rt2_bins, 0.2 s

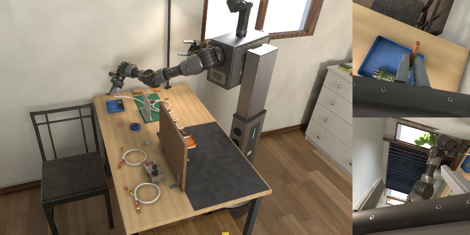R 455 86 1181, 35 93 14, 48 -4 -88, 110. L 668 553 888, 5 60 -80, 98 -19 -8, 9. Base. Camera -924 1432 1924, 59 -57 -57, -67 -74 3

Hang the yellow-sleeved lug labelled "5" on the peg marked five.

0 128 128 128 128 128 128 0 128 128 128 128 128 128 254 128 128 128
